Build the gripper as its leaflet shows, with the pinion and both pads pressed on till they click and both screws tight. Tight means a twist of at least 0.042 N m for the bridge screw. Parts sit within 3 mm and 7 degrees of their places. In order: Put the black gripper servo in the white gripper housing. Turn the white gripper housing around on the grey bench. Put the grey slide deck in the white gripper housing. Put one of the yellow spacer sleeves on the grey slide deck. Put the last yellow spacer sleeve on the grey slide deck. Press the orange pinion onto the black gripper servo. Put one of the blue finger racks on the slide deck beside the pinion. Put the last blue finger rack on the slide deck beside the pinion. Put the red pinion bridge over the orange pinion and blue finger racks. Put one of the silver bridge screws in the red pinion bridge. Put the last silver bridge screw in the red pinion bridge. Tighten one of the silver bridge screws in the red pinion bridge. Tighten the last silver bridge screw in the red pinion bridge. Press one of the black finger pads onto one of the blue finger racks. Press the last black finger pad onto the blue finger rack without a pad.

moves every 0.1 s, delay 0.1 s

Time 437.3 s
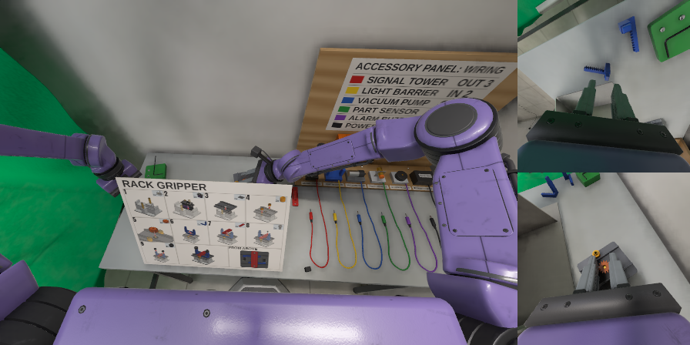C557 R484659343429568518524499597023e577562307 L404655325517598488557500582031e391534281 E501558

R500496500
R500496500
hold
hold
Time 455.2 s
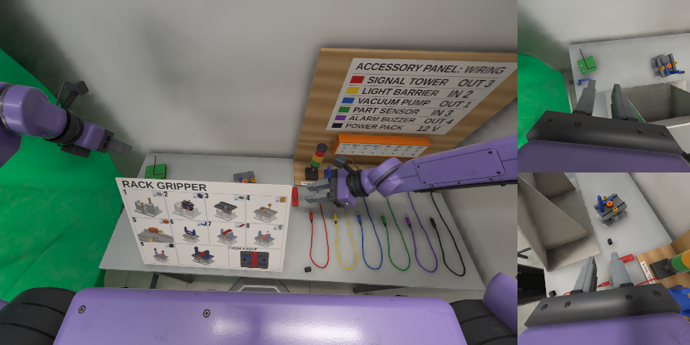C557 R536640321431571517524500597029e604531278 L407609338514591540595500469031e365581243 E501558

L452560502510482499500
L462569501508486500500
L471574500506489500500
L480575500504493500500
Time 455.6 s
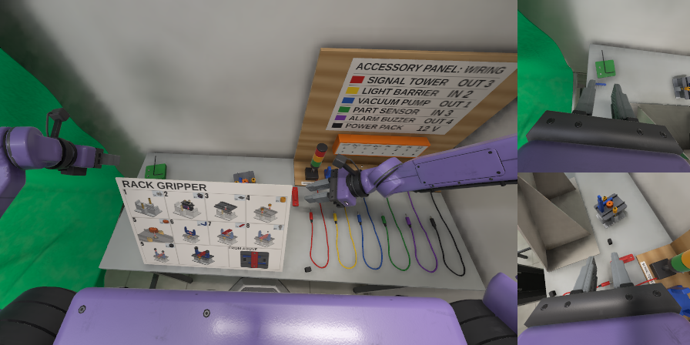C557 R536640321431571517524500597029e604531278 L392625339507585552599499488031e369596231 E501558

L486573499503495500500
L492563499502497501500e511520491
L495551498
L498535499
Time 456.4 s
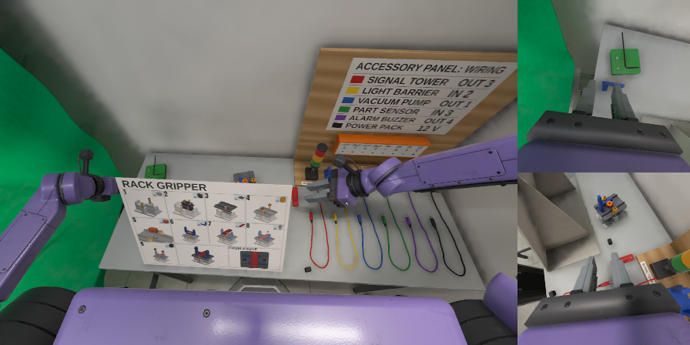C557 R535640321431571517524500597029e603531278 L386655339502583556600500495031e375606225 E501558

hold
hold
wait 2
L502510504
L503519507
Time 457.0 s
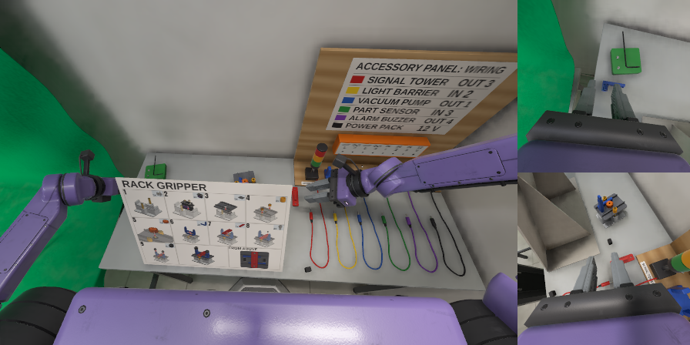C557 R535640321431571517524500597029e603531278 L386655339502583556600500495031e375606225 E501558

L504526510
L504527511
L503522509
L502515506
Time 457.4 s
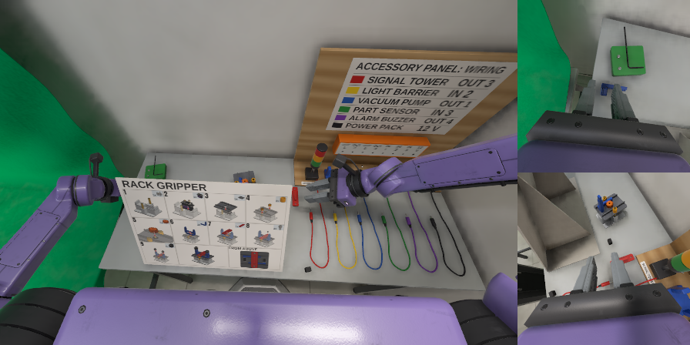C558 R536640321431571517524500597029e604530278 L387664342502583556600500495031e375608229 E501558

hold
hold
hold
hold
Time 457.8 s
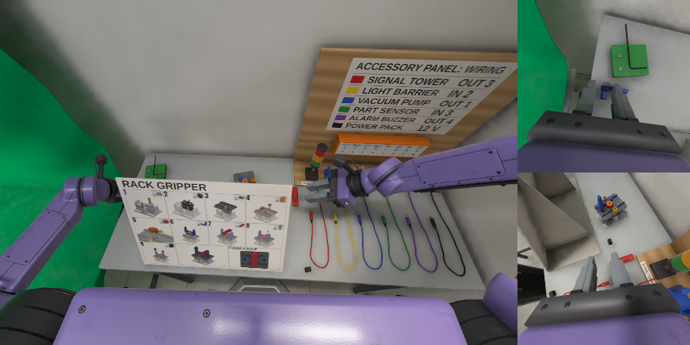C557 R535640321431571517524500597029e603531278 L387666343502583556600500495031e375608230 E501558

L500500500500499500469
hold
hold
hold
hold
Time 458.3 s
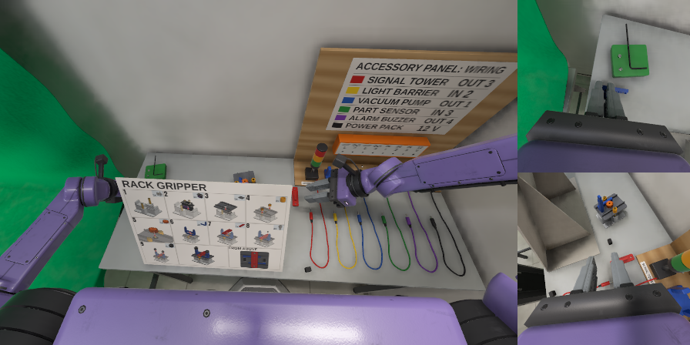C557 R535640321431571517524500597029e603531278 L387666343502583556600500496009e375608230 E501558

hold
L501490500
L501478500e497495499
L501460500500501500500e494489499
L503447500
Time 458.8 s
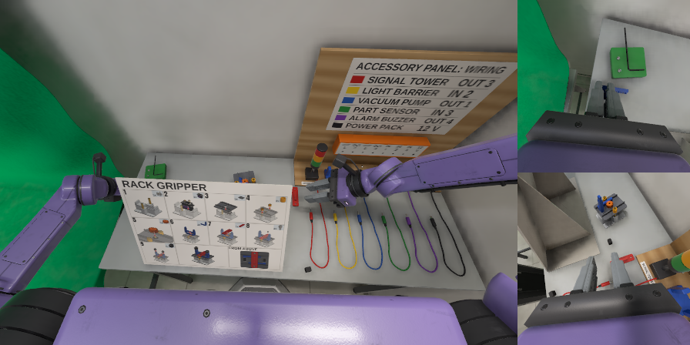C557 R536640321431571517524500597029e603530278 L387661343502583556600500496009e374607229 E501558

L505436501500502499500
L507430501500503500500
L511426501500505500500
L515426501499506500500
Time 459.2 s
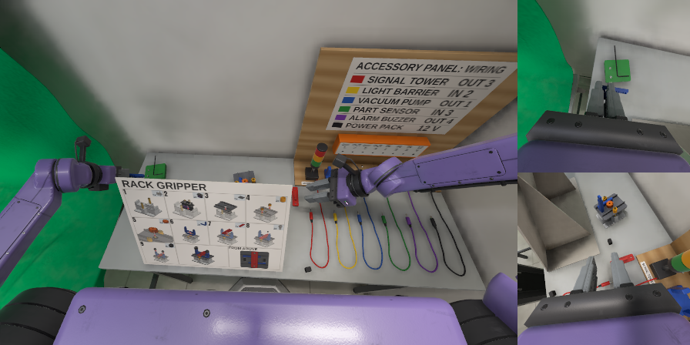C557 R535640321431571517524500597029e603530278 L388643343503583556600500494009e372602230 E501558

L522427502499509500500
L529429503500512500500
L538434504500516500500
L547442504500519500500
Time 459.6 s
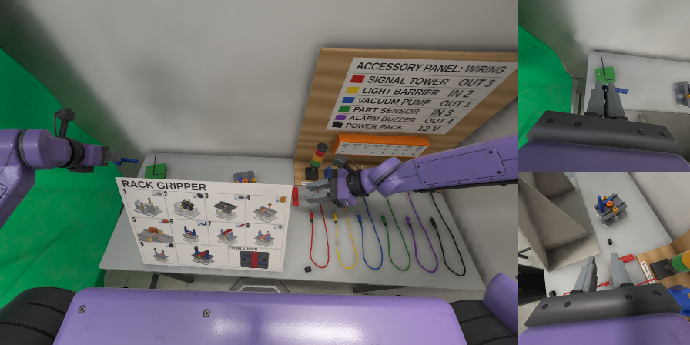C557 R535640321431571517524500597029e603530278 L397619344509583555598500483009e368593235 E501558

L554456504500522500500
L560470504500524500500
L562485504500526499500
L563498504500527499500
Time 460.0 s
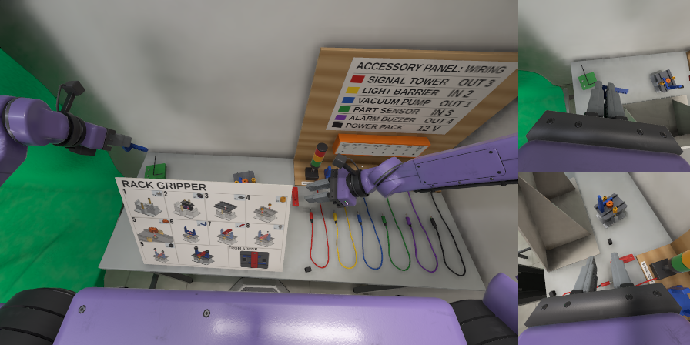C557 R535640321431571517524500597029e603530278 L414607345522583551592501460009e365581244 E501558

L563509504500527499500
L563517504500526499500
L563524504500526499500e510449537
L563528504500526499500e516455544
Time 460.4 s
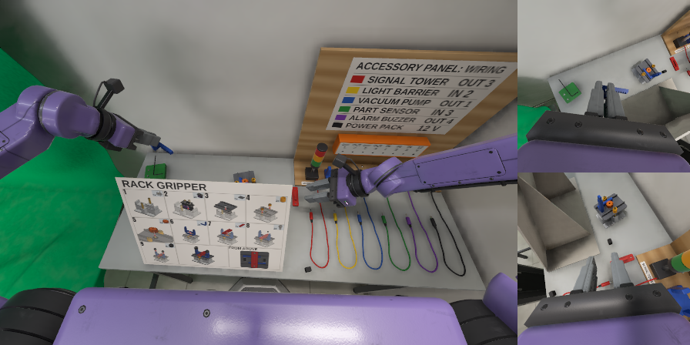C557 R536640321431571517524500597029e603530278 L433611347535583543577501436009e366565254 E501558

L564531503500526499500
L564533503501526499500
L564536503501527499500
L563539503501527499500
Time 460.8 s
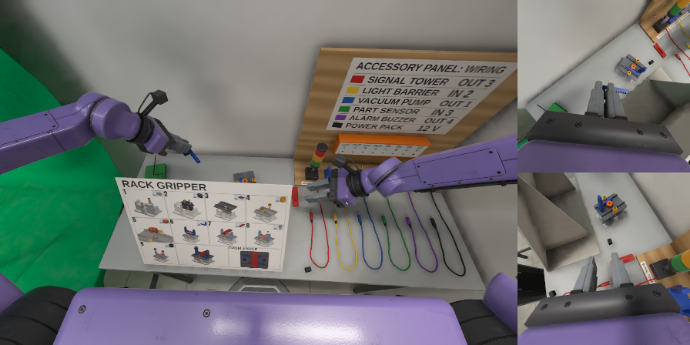C557 R535640321431571517524500597029e603530278 L452620348545584531557501418009e373554269 E501558

L562542503500526499500
L560546502500525499500
L554549502501522499500
L546550502501519498500
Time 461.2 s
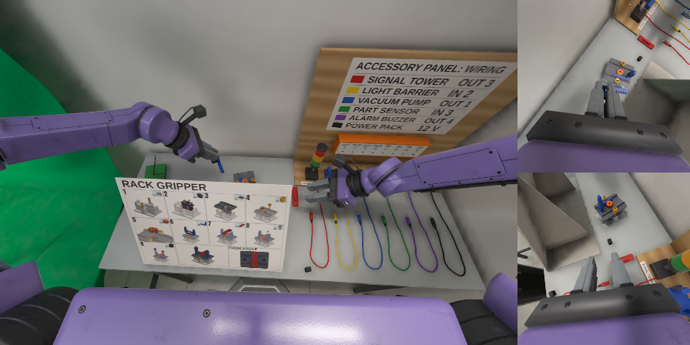C557 R535640321431571517524500597029e603530278 L470634349552584518533500405009e385554287 E501558

L533544501501514498500
L520537500500509499500
L510526500
L504517500
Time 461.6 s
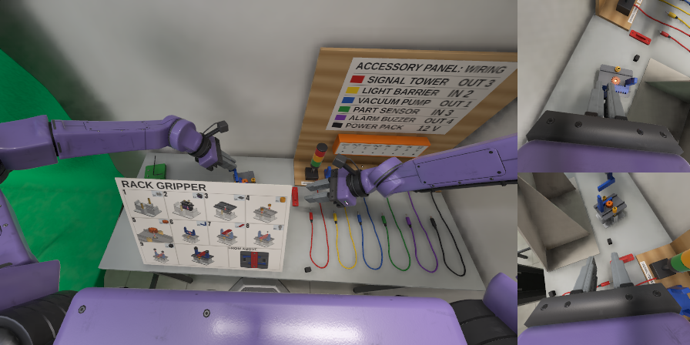C558 R535640321431571517524500597029e603530278 L479646349555583511521500402009e391561295 E501558

hold
hold
hold
hold
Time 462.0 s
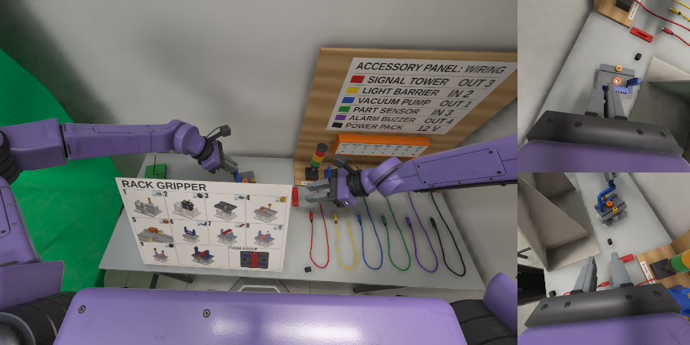C557 R535640321431571517524500597029e603530278 L479648349555583511520500402009e392562296 E501558

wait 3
L504492500
L509485502
L520486504
L528494505
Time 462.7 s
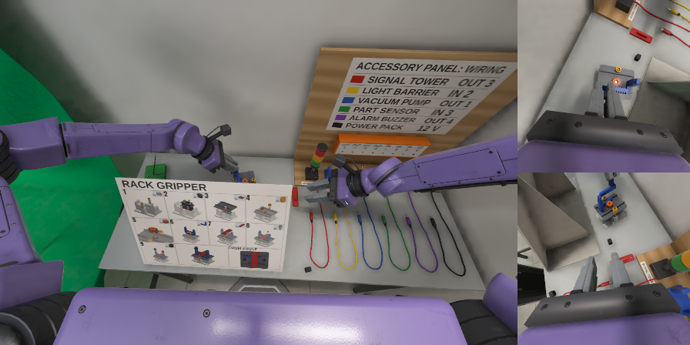C557 R536640321431571517524500597029e604530278 L480646349555583511520500402009e393561297 E501558

L527508505
L521519504501500500500
L512520503
L505516501
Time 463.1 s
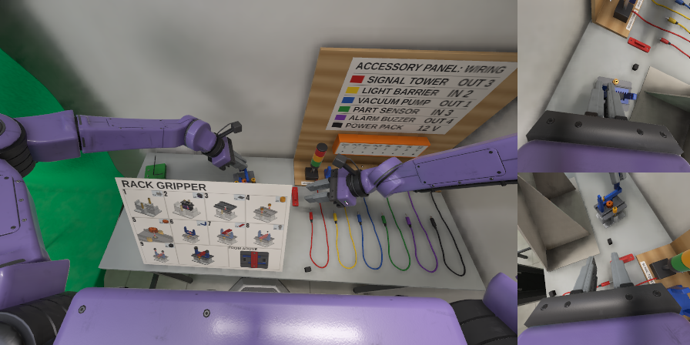C557 R535640321431571517524500597029e603530278 L487647351554583511520500402009e398561300 E501558

L501510500
L500508499
L500506500
hold
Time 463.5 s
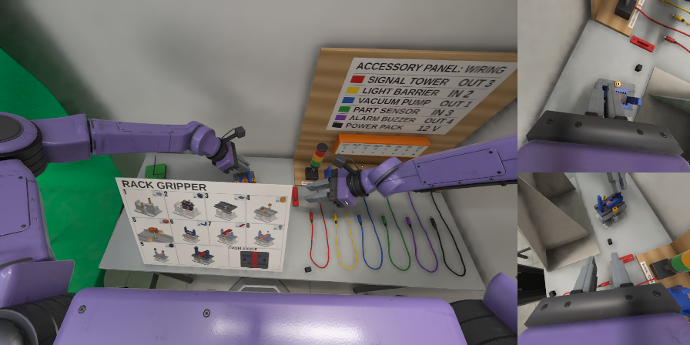C557 R536640321431571517524500597029e604530278 L489651351555583512520501402009e400564302 E501558

L499503500
L498503500
L498504499
L499504500
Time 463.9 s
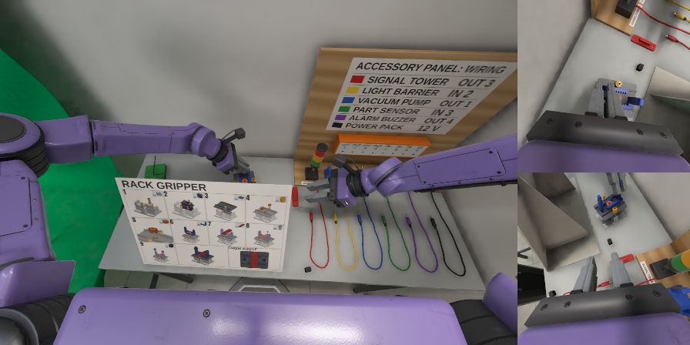C557 R535640321431571517524500597029e603530278 L488653351555583512520501402009e400565302 E501558

L499503500
L500502500
hold
hold
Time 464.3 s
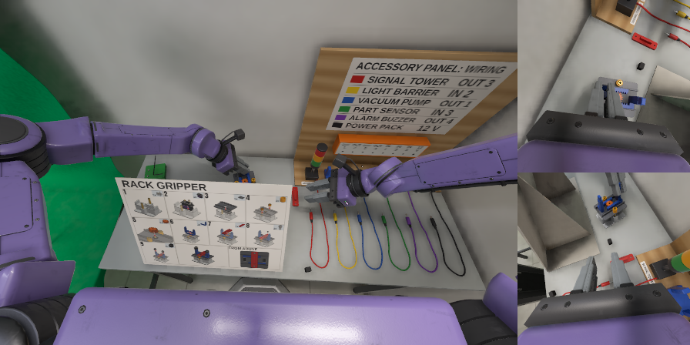C557 R535640321431571517524500597029e603530278 L488654351555583512520501402009e400565302 E501558

L500502500
L500504500
L500504500
hold
hold
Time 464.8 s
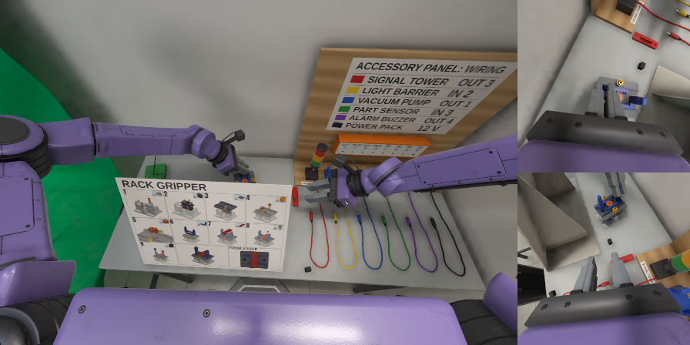C557 R535640321431571517524500597029e603530278 L488654351555583512520501402009e400566302 E501558

hold
L500501500500500500514
L500501500500500500508
hold
hold
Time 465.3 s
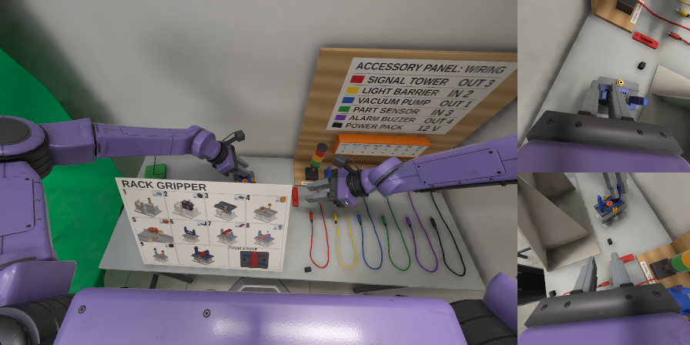C557 R535640321431571517524500597029e603530278 L488655351555583512520501402017e400566302 E501558

hold
hold
R501500501500503499528 L500489499e500491499
R503501502499507498500 L499477499
R505502503499513496500 L498458499500499500500
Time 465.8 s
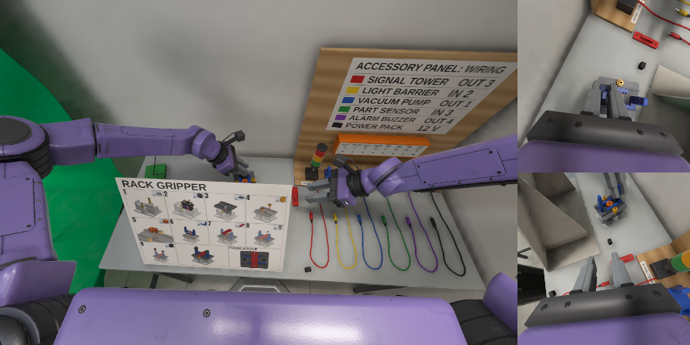C557 R536640321431571517524500597043e604530278 L488655351555583512520501402017e400566302 E501558

R507502504498518495500 L495444498500497501500
R509503504497522494500 L491432495499494501500
R510503504497525494500 L484428493499490502500
R511503504496526494500 L477432489498484503500
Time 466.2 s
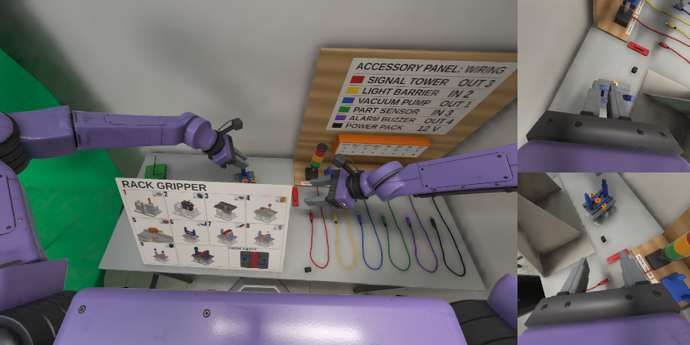C558 R537641322438574526539500592057e608532275 L487640350554583513523501403017e397557298 E501558

R511503504496526494500 L470439487498479505500e481455462
R512502504495526494500 L466450486497476505500
R512502504495526494500 L463461487497474506500
R512502504495526494500 L461472488496474505500
